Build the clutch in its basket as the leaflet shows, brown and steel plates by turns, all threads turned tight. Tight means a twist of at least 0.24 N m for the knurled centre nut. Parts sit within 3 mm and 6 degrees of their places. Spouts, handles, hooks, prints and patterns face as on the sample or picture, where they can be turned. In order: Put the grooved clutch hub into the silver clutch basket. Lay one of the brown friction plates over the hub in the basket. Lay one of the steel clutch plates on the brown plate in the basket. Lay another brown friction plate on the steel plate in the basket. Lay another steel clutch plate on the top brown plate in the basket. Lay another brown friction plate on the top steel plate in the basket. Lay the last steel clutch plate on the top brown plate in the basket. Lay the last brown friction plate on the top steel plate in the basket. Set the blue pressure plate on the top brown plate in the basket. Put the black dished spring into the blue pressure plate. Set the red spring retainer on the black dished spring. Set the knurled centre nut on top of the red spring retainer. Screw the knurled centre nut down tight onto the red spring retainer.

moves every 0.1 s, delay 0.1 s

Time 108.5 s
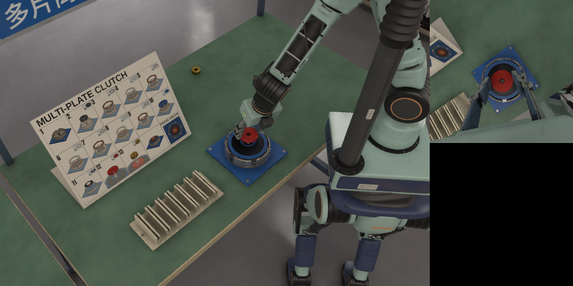C551 R524755470485594531592501540056e582616462

R500511500
R500509500
R500505500500500500511
R500502500
hold
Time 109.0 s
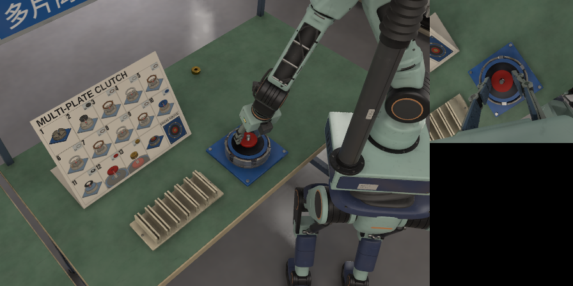C551 R524760470485594531592501540058e577619462

hold
hold
hold
R500490500
R500481501
R499479504500499500500
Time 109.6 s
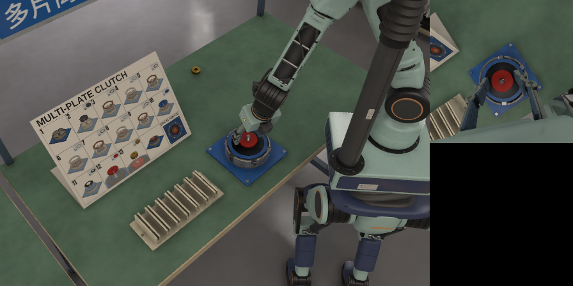C551 R524759470485594531592501540068e578618462

R496483510500497500500
R489490522500494499500
R484496534499491499500
R481502543498489498500
R479504547498488499500
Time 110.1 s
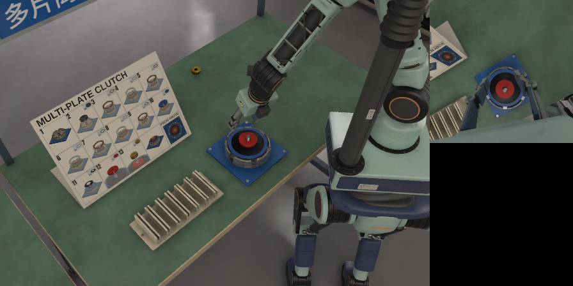C551 R520751479484594529588500548068e585616466

R478506549499487499500
R479507549499487499500
R479508548499487499500
R479508548499487499484
R478507548499487499500e501526543
